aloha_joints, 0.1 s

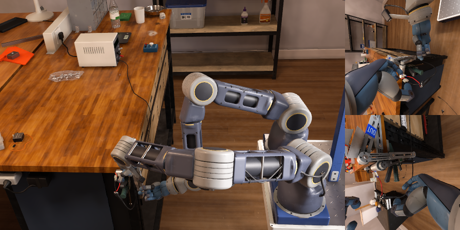R joints -10 60 20 118 25 -69 129, 750 58 979, 92 36 14, 29 -42 -86, 18, tips 14 18 91, 14 61 92, 5 36 62, -8 34 56. L joints 40 65 68 87 143 -45 85, 790 74 1060, 48 4 -88, 31 93 21, 18, tips 14 -18 90, 14 -61 92, 5 -37 62, -9 -33 55. Torso joints 655. Camera 476 1069 2003, 11 -82 -56, -99 -9 -6
[0.698, 1.127, 1.192, 1.521, 2.488, -0.779, 1.478, 0.23, 0.014, -0.018, 0.090, 0.014, -0.061, 0.092, 0.005, -0.037, 0.062, -0.009, -0.033, 0.055, -0.183, 1.055, 0.346, 2.059, 0.432, -1.212, 2.248, 0.22, 0.014, 0.018, 0.091, 0.014, 0.061, 0.092, 0.005, 0.036, 0.062, -0.008, 0.034, 0.056, 0.655]

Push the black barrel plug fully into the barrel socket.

[0.726, 1.082, 1.220, 1.561, 2.510, -0.790, 1.496, 0.23, 0.014, -0.017, 0.091, 0.014, -0.062, 0.091, 0.005, -0.037, 0.062, -0.009, -0.033, 0.055, -0.180, 1.060, 0.347, 2.128, 0.420, -1.281, 2.278, 0.22, 0.014, 0.018, 0.091, 0.014, 0.061, 0.092, 0.005, 0.036, 0.062, -0.008, 0.034, 0.056, 0.655]
